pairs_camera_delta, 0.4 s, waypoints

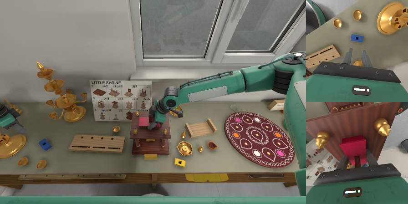R -15 106 665, -45 61 65, 0 73 -68, 54. L -672 136 641, -1 69 73, -81 -44 40, 29. Base. Head 0 47. Camera 769, 0 -68 -73

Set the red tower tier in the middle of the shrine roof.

R: position x=+1 y=+1 z=+2 rotation rx=-0.1 ry=+0.4 rz=-0.4 grip=+14 | L: position x=+0 y=+0 z=+1 rotation rx=-0.1 ry=+0.0 rz=+0.0 | head pan=-0.1 tilt=+0.0
